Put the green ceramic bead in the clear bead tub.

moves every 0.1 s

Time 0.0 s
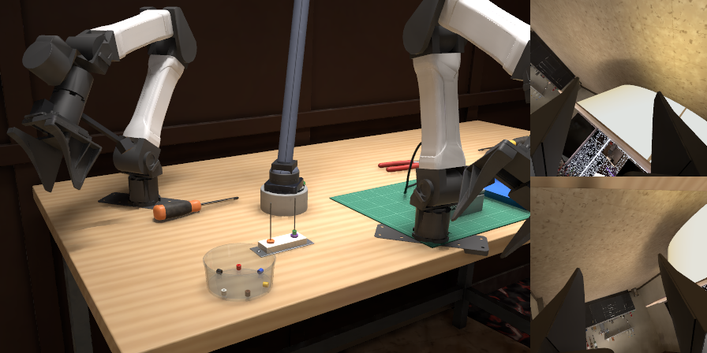C518 R412578463485575435585476453075 L567579412441567455581551471075

L500500500500500500460
L494499505500503498460
L486497512499507494462
L474494522498512490500
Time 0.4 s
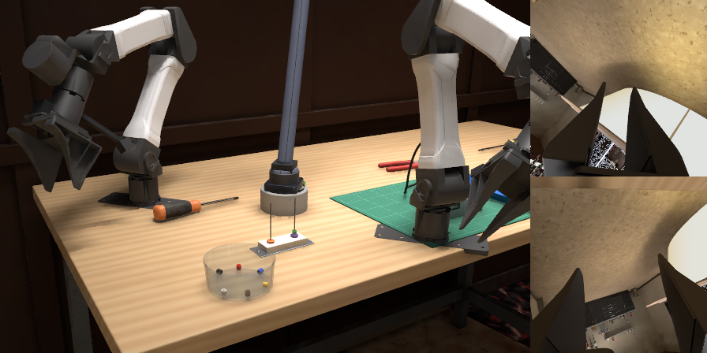C518 R412578463485575435585476453075 L564578414442569458581547465026

L463493531497516487500
L458493537497519486500
L458495539497520485500
L460494540497520485500
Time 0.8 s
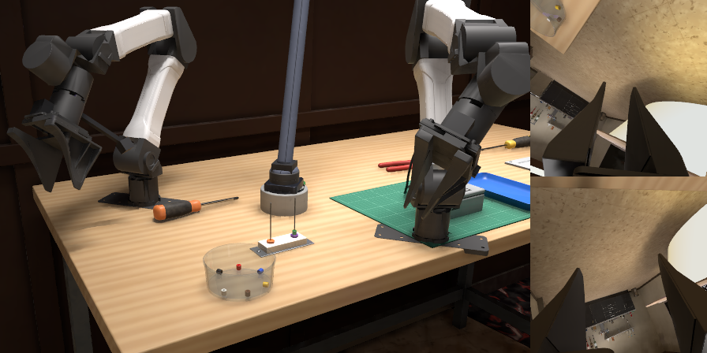C518 R412578463485575435585476453075 L548575427445578468576530442026

L460492541496521486500
L460492542496521486500
L460493542496521486500
L460495543495521486500
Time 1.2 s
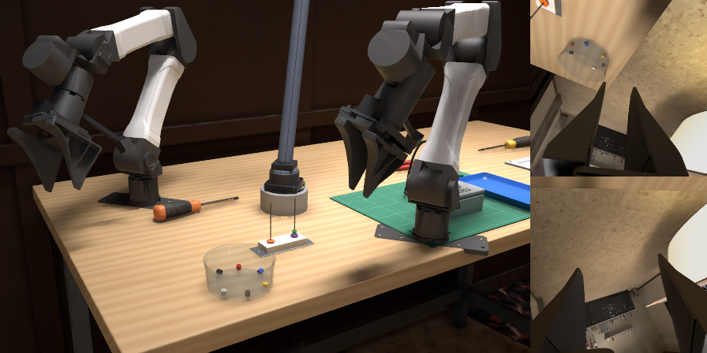C518 R412578463485575435585476453075 L532573443453586480559514420026

L461497546496522487500
L464500547496521488500
L467503547497519489500
L470506545497515491500
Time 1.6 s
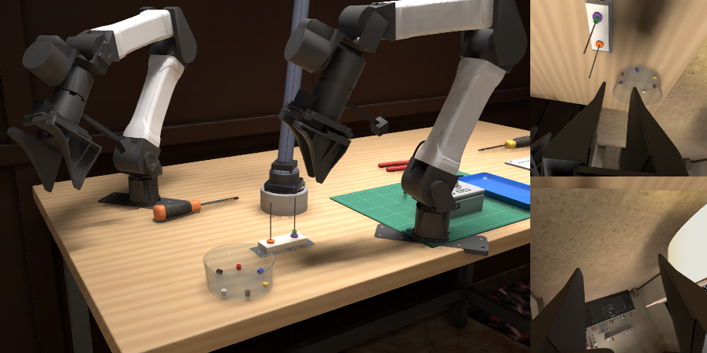C518 R412578463485575435585476453075 L518574461461591488535502406026

L472508541498510495500
L478510533499505497500
L486513524500502498500
L493511514
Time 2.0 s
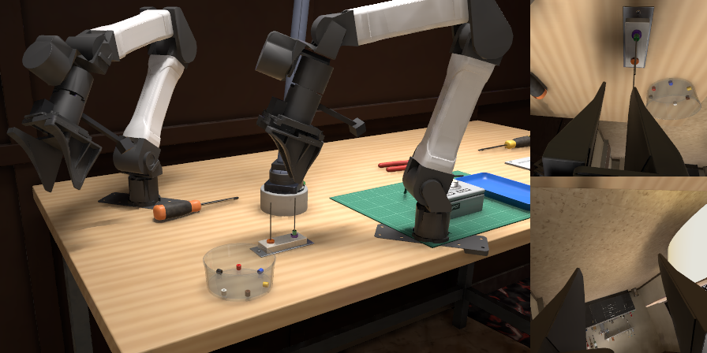C518 R412578463485575435585476453075 L511578473465593490529500404026

L497507506
hold
hold
L501503499
L502501492500500500500
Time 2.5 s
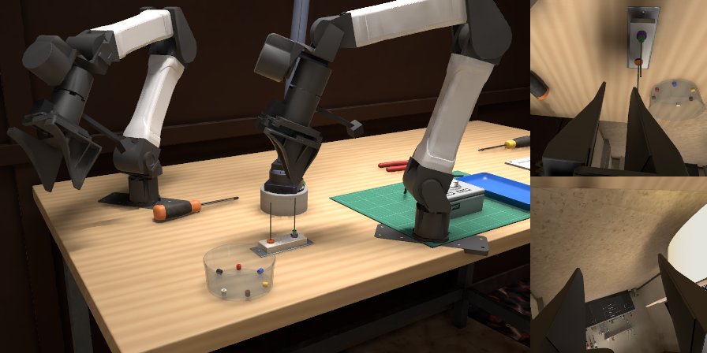C518 R412578463485575435585476453075 L510578473464593490529500404026

L503501484
L503507483500500501500
L503515488
L502529495
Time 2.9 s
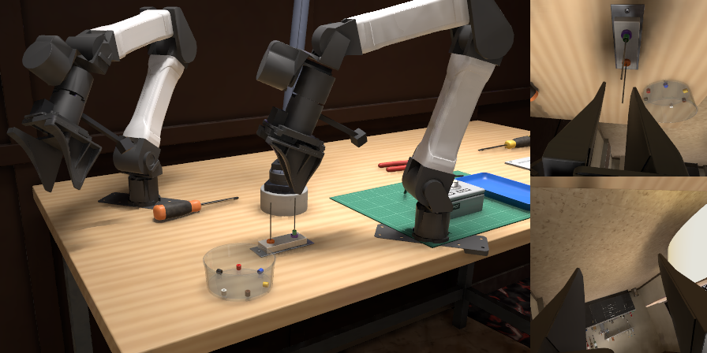C518 R412578463485575435585476453075 L511582468464593490529500404026

L500539498500500499500
L500540500
L501536500
L502528500
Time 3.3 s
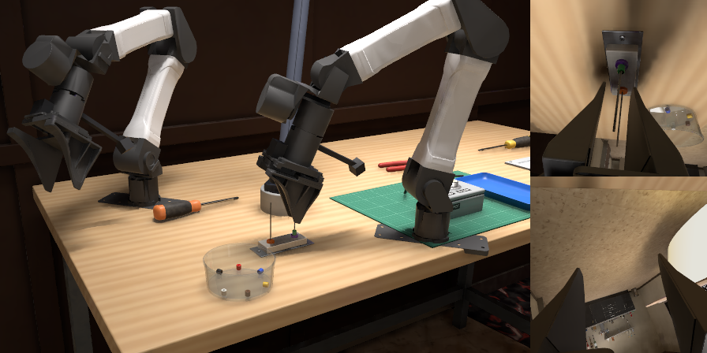C518 R412578463485575435585476453075 L511596468464593489528500404026

L502521499
L502514499
L502510499
L502507500
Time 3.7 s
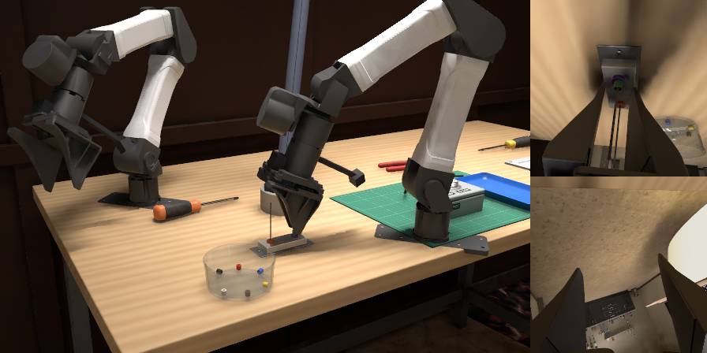C518 R412578463485575435585476453075 L511600468464593489529500404026

hold
hold
hold
L500501501500500500482
L499500502
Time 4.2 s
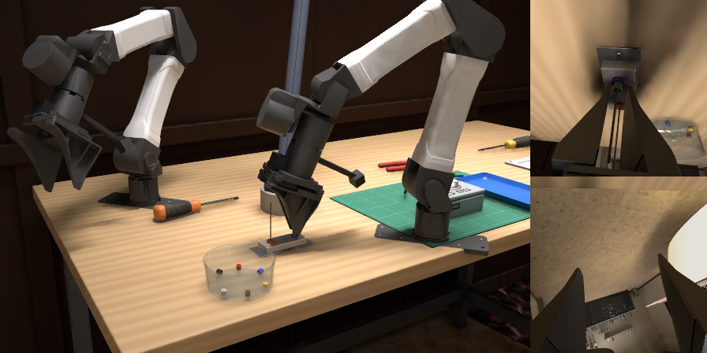C518 R412578463485575435585476453075 L511600469464593490528500404008

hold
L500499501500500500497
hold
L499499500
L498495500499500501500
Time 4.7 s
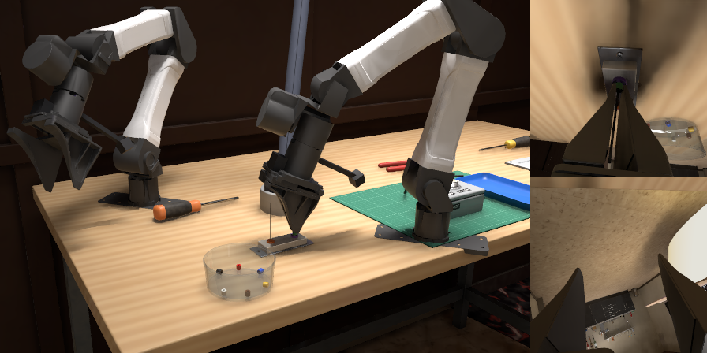C518 R412578463485575435585476453075 L511600469464593490528500404007

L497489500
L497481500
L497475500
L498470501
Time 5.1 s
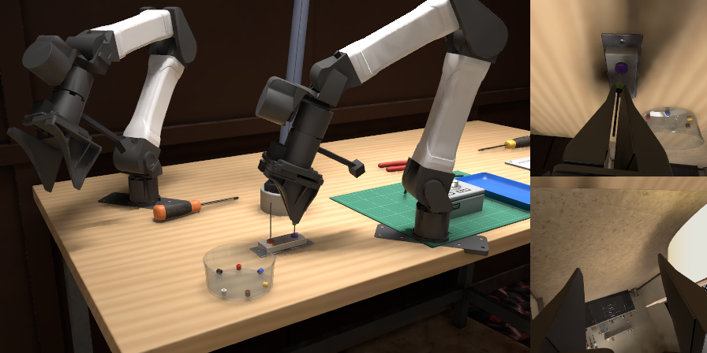C518 R412578463485575435585476453075 L511594469465593489528500404008

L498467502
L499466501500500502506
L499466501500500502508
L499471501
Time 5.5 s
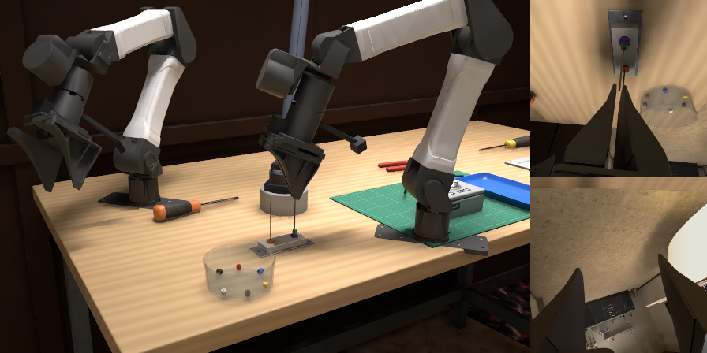C518 R412578463485575435585476453075 L511583469464593489528500404006

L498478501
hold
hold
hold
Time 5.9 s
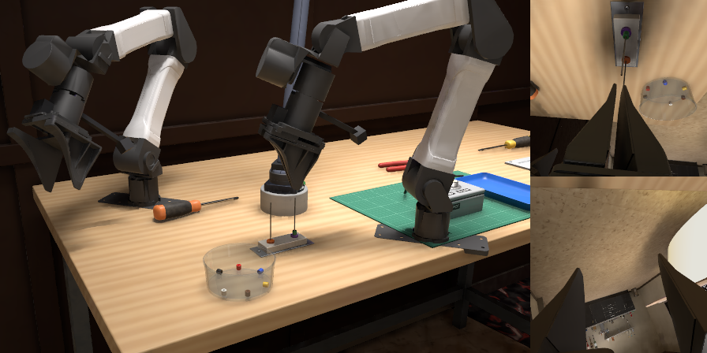C518 R412578463485575435585476453075 L511580469464593489528500404006

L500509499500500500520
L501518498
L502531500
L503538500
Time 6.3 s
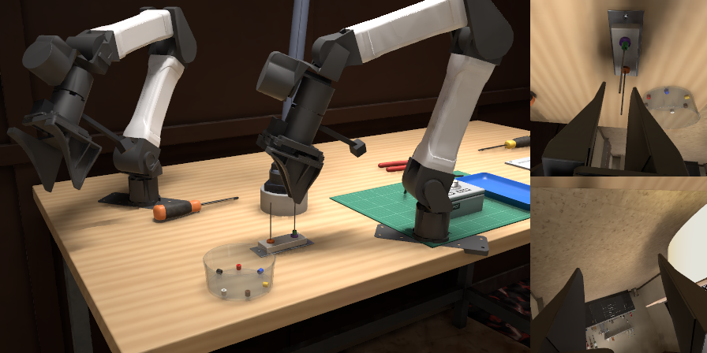C518 R412578463485575435585476453075 L511587468464592489528499404026

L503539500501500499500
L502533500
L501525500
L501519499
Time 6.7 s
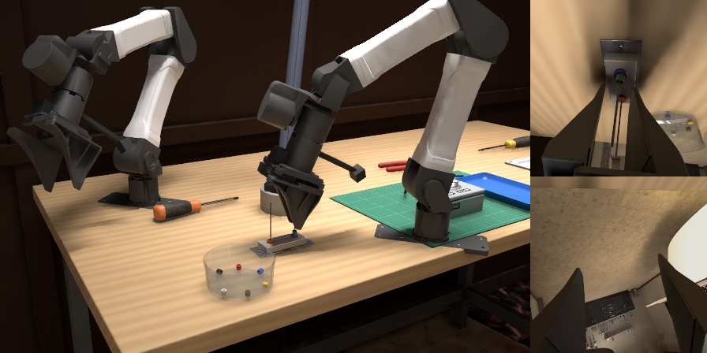C518 R412578463485575435585476453075 L511598469464593489528500404026

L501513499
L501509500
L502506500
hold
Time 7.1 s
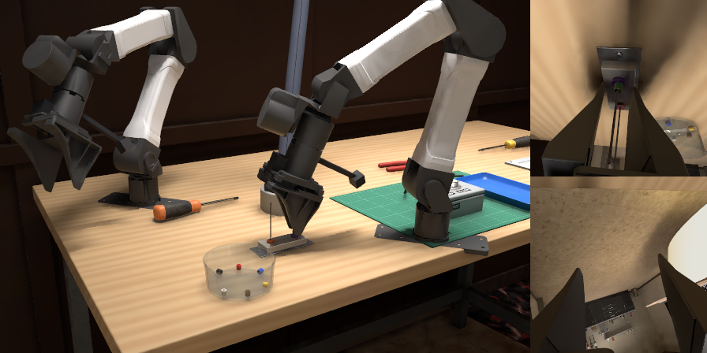C518 R412578463485575435585476453075 L511600468464593489528500404026

hold
hold
L500502500500500500481
L499501500
L499500500
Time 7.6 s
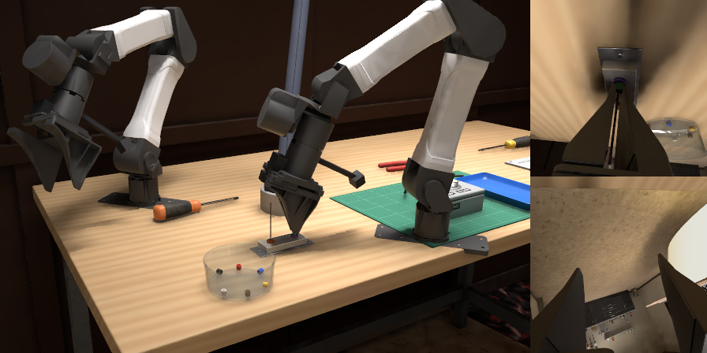C518 R412578463485575435585476453075 L511600469464593489528500404008

hold
hold
L499500499500500500497
L498496500500500501505
L497491500
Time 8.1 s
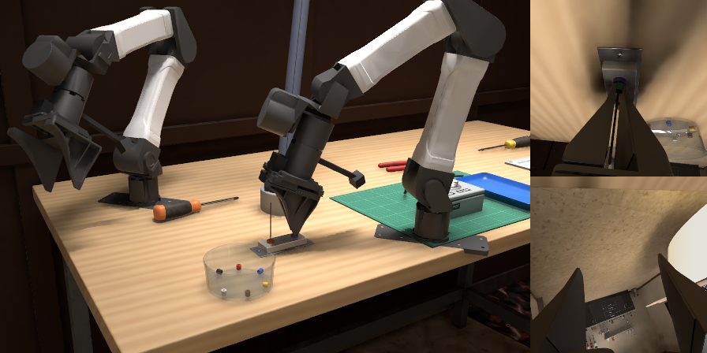C518 R412578463485575435585476453075 L511600469464593490528500404007

L497485500
L496479500
L497475500
L498473500
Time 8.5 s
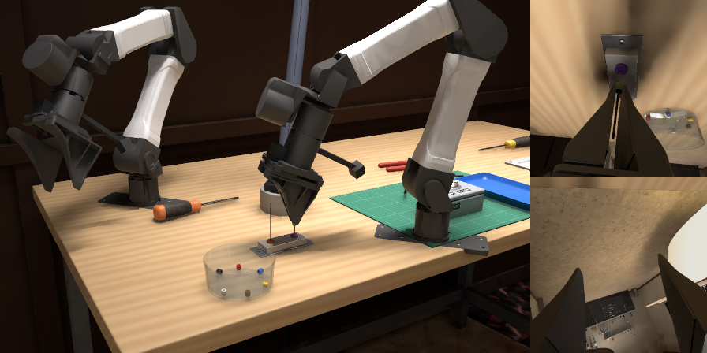C518 R412578463485575435585476453075 L511595469464593490528500404007

L498472500
L499472500
L498473500
L498473501
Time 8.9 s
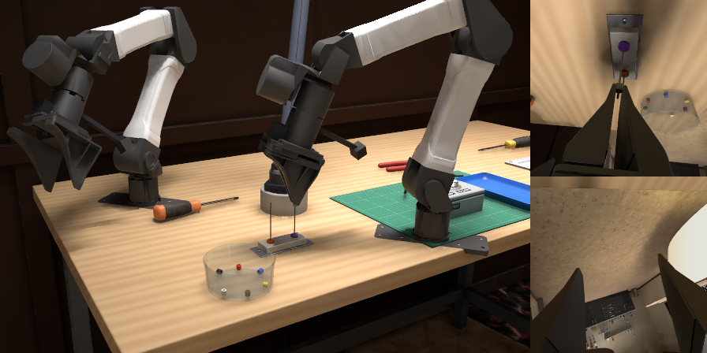C518 R412578463485575435585476453075 L511586468464593490528500404007

L498476501
L498480501
L499487501
L499492501
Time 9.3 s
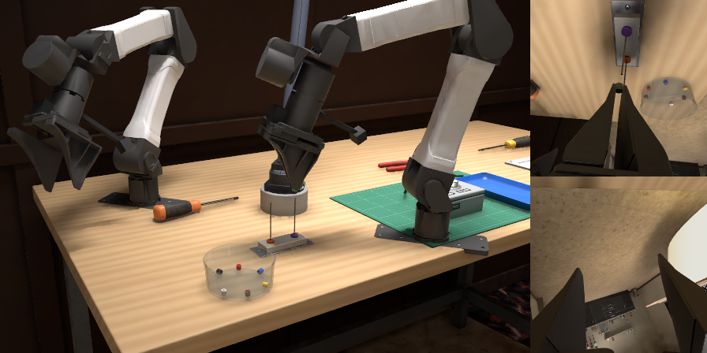C518 R412578463485575435585476453075 L511580469464593490528500404007

hold
hold
L491495486500498502500
L484495471500497502500
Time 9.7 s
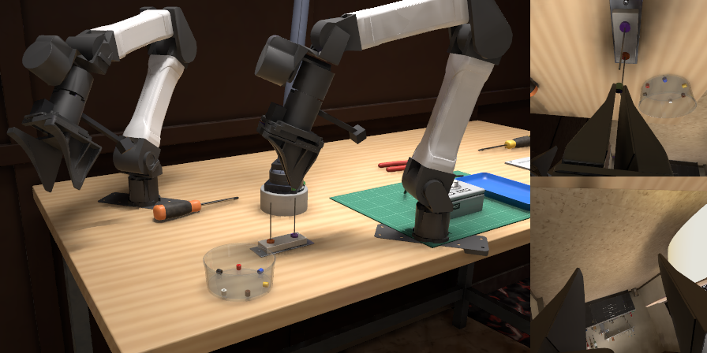C518 R412578463485575435585476453075 L509579466464592489529501404007

L477498460500495501500
L474503455500494501500
L474507454500494501500
L475509455500494501500
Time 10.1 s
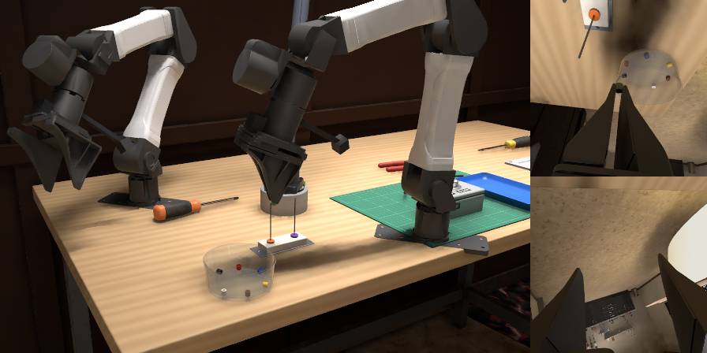C518 R412578463485575435585476453075 L501581449464592487537501407007

L475513457499494500500
L475519458499494501500
L477527462500494501500
L481533467500495500500
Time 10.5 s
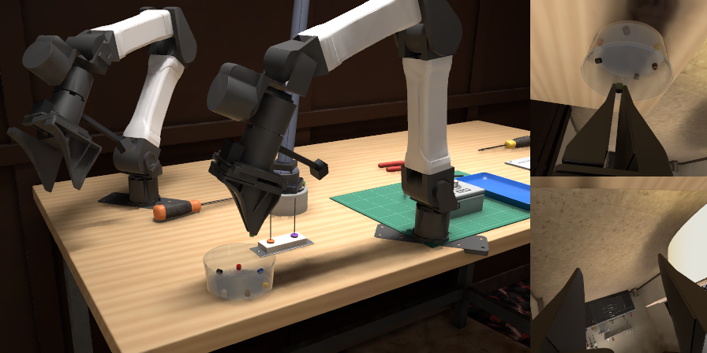C518 R412578463485575435585476453075 L492589435466592483545500411007

L488538478501497499500
L494538488501498499500
L499533495
L502526498
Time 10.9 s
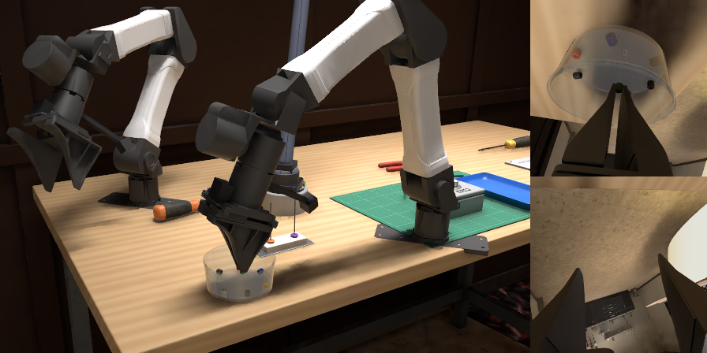C518 R412578463485575435585476453075 L490601430466592482547500412007

L503519500
L502514500
L502510500
hold
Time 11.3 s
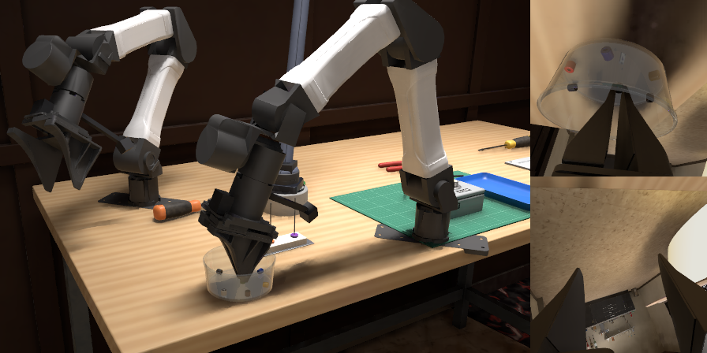C518 R412578463485575435585476453075 L490604430466593483547500412007

hold
hold
L500499499500500500525
L497494498500500501500
L497493497
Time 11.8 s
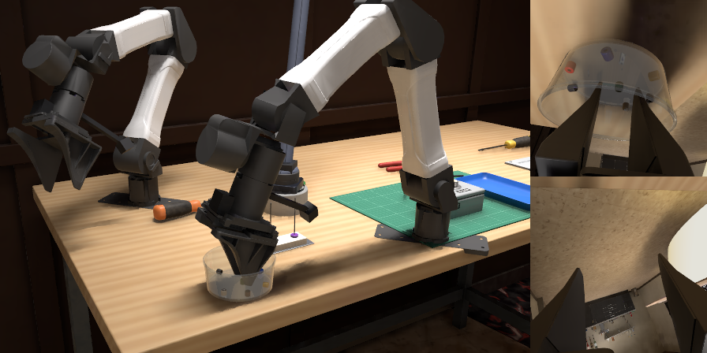C518 R412578463485575435585476453075 L490603430467593483547500412032

L497492497499500502500
L497488497
L499479498
L502463500
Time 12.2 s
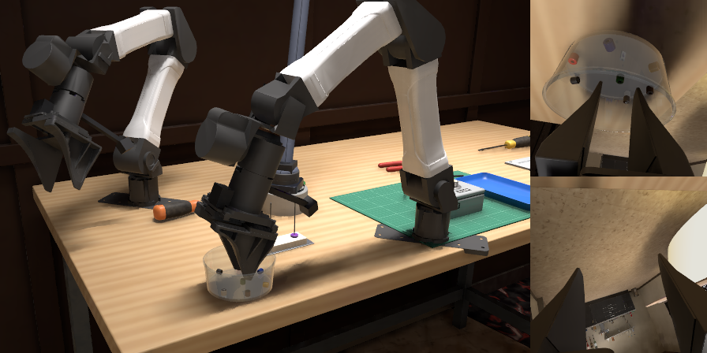C518 R412578463485575435585476453075 L490600430467593483547500412032

L506450503
L511444504
L516448505
L516457508
